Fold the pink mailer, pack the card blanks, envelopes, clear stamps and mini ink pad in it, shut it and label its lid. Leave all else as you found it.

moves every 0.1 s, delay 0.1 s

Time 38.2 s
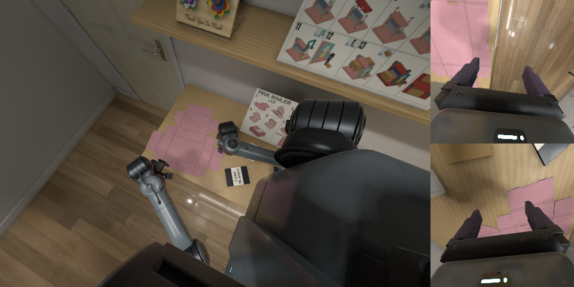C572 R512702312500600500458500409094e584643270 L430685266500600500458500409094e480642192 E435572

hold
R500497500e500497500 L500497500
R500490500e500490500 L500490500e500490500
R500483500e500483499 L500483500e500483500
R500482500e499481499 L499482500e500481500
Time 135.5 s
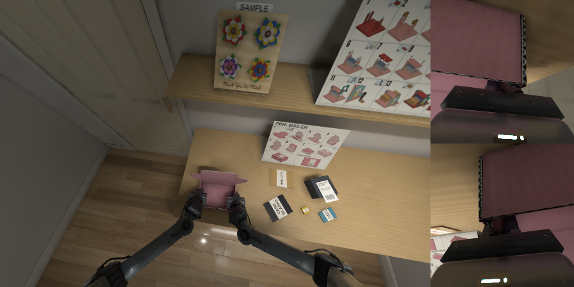C564 R528731278506582558401499510016e590646205 L476733284506584555400500510013e414649198 E500563

R500514498
hold
hold
R499512499
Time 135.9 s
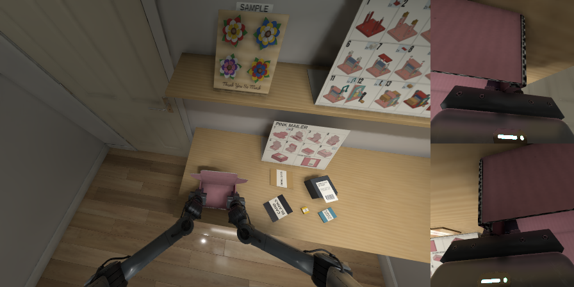C564 R528732278506583556401500511015e590647205 L476733284505584555400500510013e414649198 E500563

hold
hold
R499511500502499499504
hold
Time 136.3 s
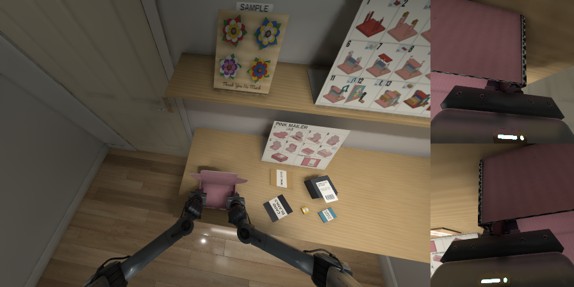C564 R528732278506583555401500511015e590647205 L476733284505584555400500510013e414649198 E500563

hold
R499511500
hold
hold
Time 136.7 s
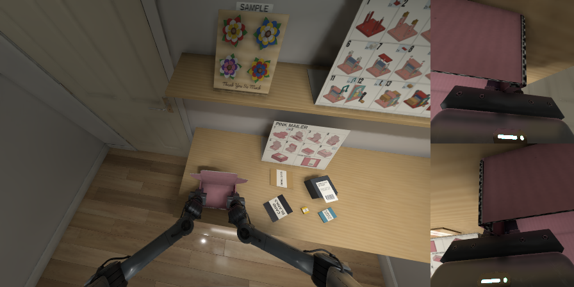C564 R528732278506583555401500511014e590647205 L476733284505584555400500510013e414649198 E500563

R499511500503499500504
R499513500
R499515500503499499500
R499517500
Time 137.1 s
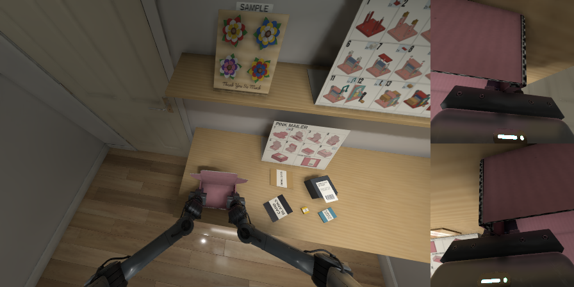C564 R528732278506583555401500511014e590646205 L476733284505584555400500510013e414649198 E500563

R499518500
hold
hold
R499516500
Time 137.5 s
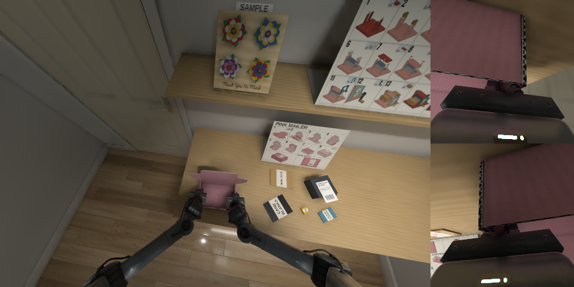C564 R528733278506584555401500511014e589647205 L476733284505584555400500510013e414649198 E500563

hold
hold
hold
R499515500504499499531 L500514500504501499531
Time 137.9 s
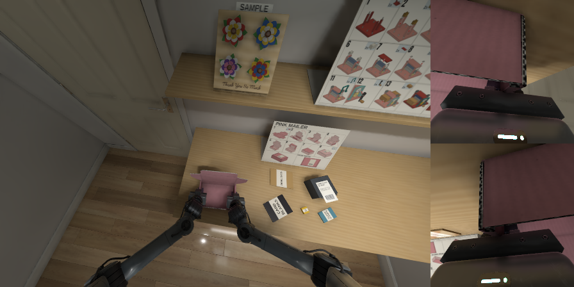C564 R528733278506584554401500511014e589647205 L476733284505584555400500510013e414649198 E500563

hold
hold
hold
L499514500
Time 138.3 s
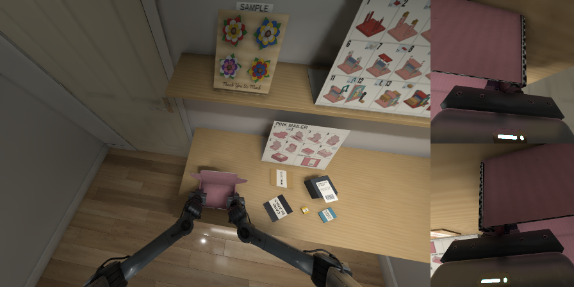C564 R528733278506584554401500511014e589647205 L476733284506584554401500510020e414649198 E500563

hold
R500515500504500499500
hold
R500514501505500498500 L498513500506500501500
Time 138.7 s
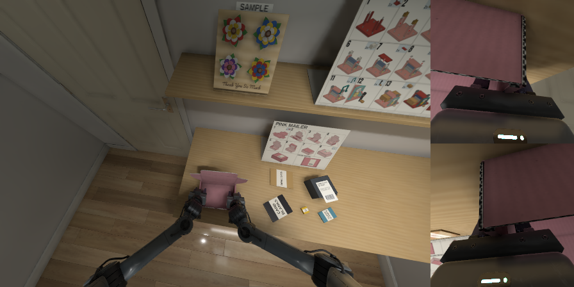C564 R528733278505584554400499510044e590646205 L476733284507584554401501511044e414649198 E500563

R501513501507501498500 L498512501508500501500
R501512502509501498500 L498512501508500500500
R501512502509501497500 L498512501508499500500
R501513502508501497500 L498512501508499500500
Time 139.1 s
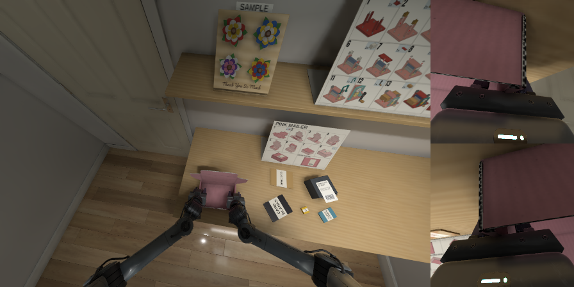C564 R527732278504583556400499510045e590646205 L476732284507582557401501511044e413649198 E500563

hold
hold
hold
R500511500504501498500 L498511499504500501500
R500506499503501499500 L498506498502500501500
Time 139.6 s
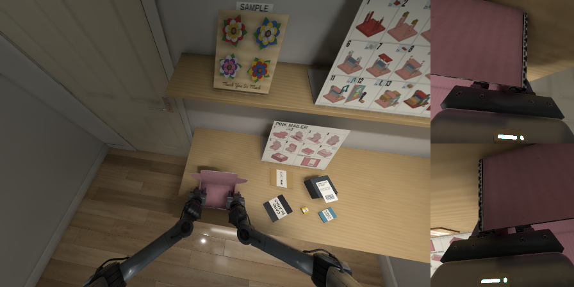C564 R528732279505581558400499510045e589647205 L476732284507580559401501511044e413649198 E500563

R500500499502501499500 L498500498501499501500
R500495498501501499500 L498494498500499501500e497498501
R500493499500501499500 L499493498e495497501
L500496501
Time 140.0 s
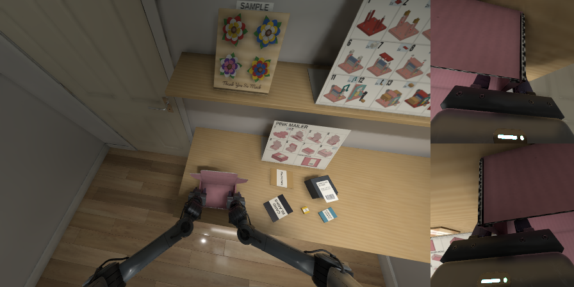C564 R528730278506582557400500510045e590646205 L476730283506582557401500510044e413648198 E500563

R501500501
hold
L500501500
hold
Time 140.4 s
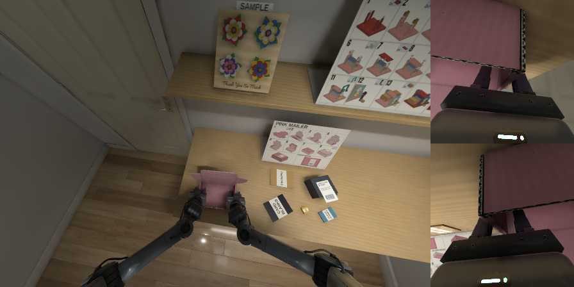C564 R528729278506582557401500511045e590646205 L476729283506582558401500510044e412648198 E500563

hold
hold
hold
R499502500 L500502501
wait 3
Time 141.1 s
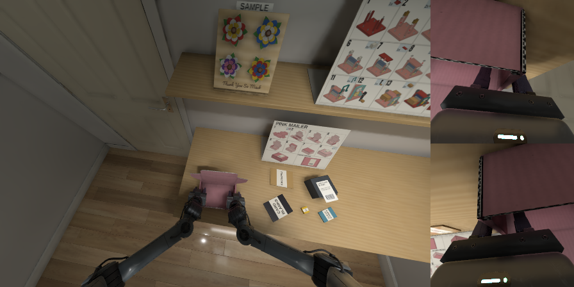C564 R527730278506582557401500511045e590646205 L476729284506581558401500510044e412648198 E500563

R500485496494500501500e511495501 L499487496494500500500
R500470491487500502500 L498473492488500501500
R500468492484500502500 L499471492486500501500
R500473491484500502500 L498475492485500502500
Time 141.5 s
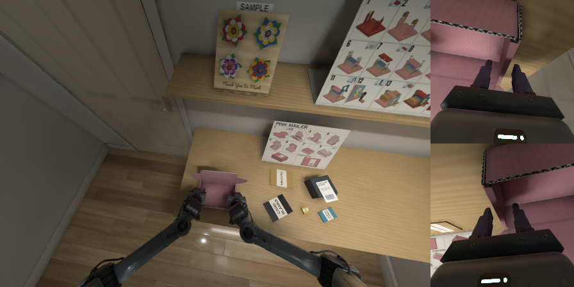C564 R527721276505589546401500510045e594645205 L476722282505587548401500510044e410647197 E500563

R500475490484499501500 L498477492485500502500
R500478487484498501500 L498479491485500501500
R496485472487494501500 L496485480488498501500
R493493460492491500500 L494491469491495501500
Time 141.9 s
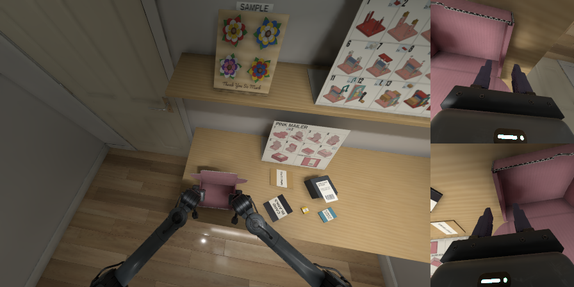C564 R527711270502597524400500508045e589647193 L475712278504596528400501510044e415649193 E500563

R494498472496494500500 L493495460494493501500
R499500491499498500500 L494496461496493501500
L495499476497496500500
L499500492
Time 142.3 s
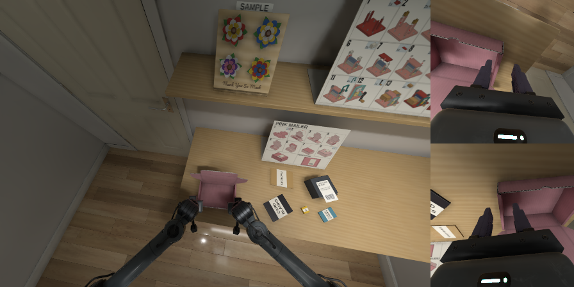C564 R525710260500598519400500500045e590646187 L472709261500598520400500501044e409646187 E500563

R501500501
hold
hold
hold
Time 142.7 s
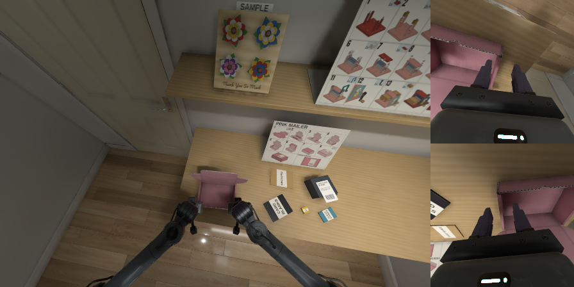C564 R525710260500598519400500500045e590646187 L472709261501598519400501500044e409646185 E500563

hold
L501500500
hold
L500500500
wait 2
B500498500
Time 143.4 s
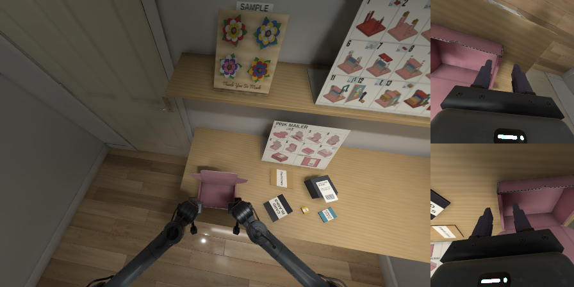C564 R525710260500598519400500500045e590646187 L472709261501598519400501500044e409646186 E500563

B499491501
B499481502
B498470503
B497461504
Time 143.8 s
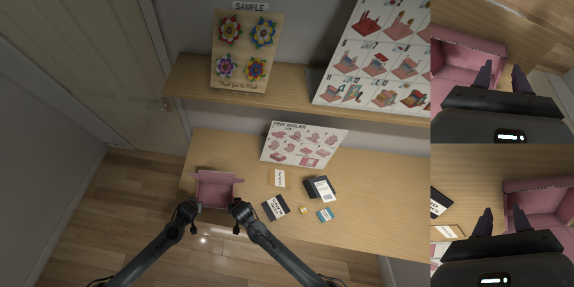C564 R525710260500598519400500500045e588646187 L472709260501598519400501500044e408646186 E500563

B497454504
B496447505
B496442506
B496437506
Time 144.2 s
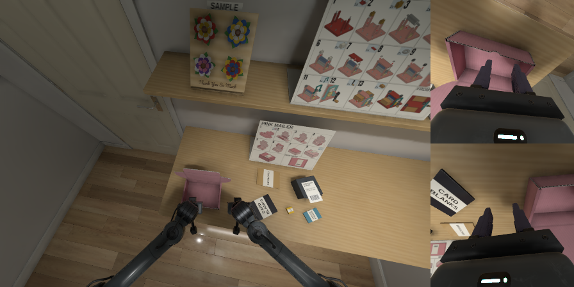C564 R525710260500598519400500500045e586646187 L472709261501598519400501500044e406646186 E500563

B496435506
B496433506
B495434507
B495436507
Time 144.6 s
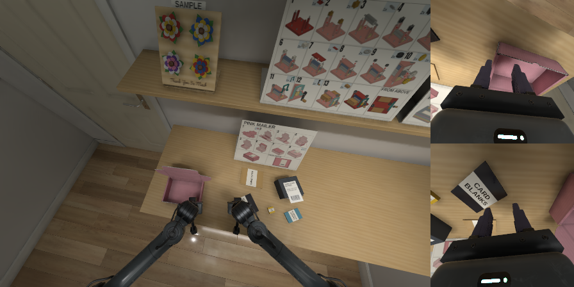C564 R525710260500598519400500500045e586646187 L472709261501598519400501500044e406646186 E500563

B496439506
B497444505
B497451505
B497459504
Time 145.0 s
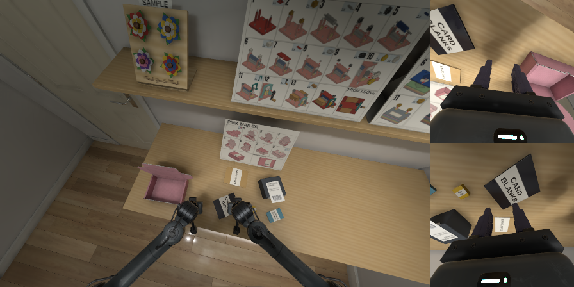C564 R525710260500598519400500500045e587646187 L472709261501598519400501500044e406646186 E500563

B497467503
B498475502
B499485502
hold
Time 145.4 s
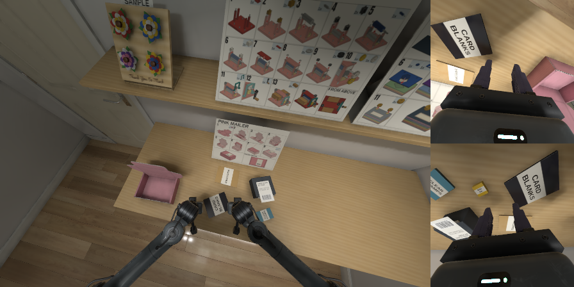C564 R525710260500598519400500500045e589646187 L472709260501598519400501500044e408646186 E500563

hold
hold
hold
hold
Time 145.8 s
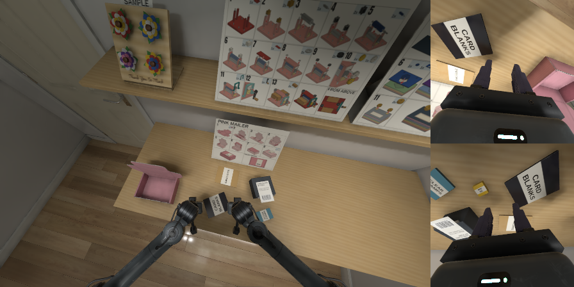C564 R525710260500598519400500500045e590646187 L472709261501598519400501500044e409646186 E500563

hold
R500501501500499500500 L500502499500499500500
R500509507498494500500 L502510495498494500500
R500519513496489499500 L504518491496489499500
R500522514495486499500 L505521490495486499500
